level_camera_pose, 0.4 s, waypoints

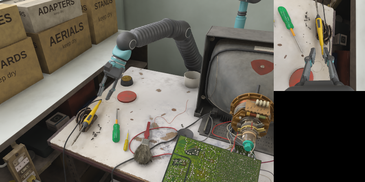R -156 516 759, -43 82 -39, -89 -32 32, 25. Camera 591, -2 55 83, 100 4 0
R461629440457582461411468532025

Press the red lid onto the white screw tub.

R476632454472583451407490536075
